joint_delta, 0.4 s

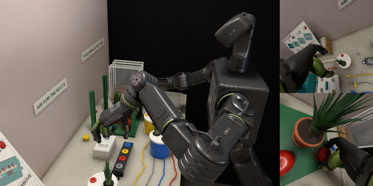R joints 43 43 -49 95 25 -96 69, 511 -326 56, -19 -8 -98, 78 -62 -10, 69, tips 15 5 124, 24 89 126, 6 89 125, -10 41 66, -21 39 59. L joints 112 70 -90 124 -107 92 -109, 435 306 328, -1 0 -100, -94 -34 1, 73, tips 15 -3 124, 24 -91 125, 6 -91 125, -10 -40 66, -22 -40 59. Torso joints 472. Base. Camera 222 964 835, 16 -88 -44, -98 -19 2

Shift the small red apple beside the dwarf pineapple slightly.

R499500500501499500501490t500505500i500496500m500495500r500500500l500500500 L500500500500500500500501t500500500i500500500m500500500r500500499l500500500 B500500500
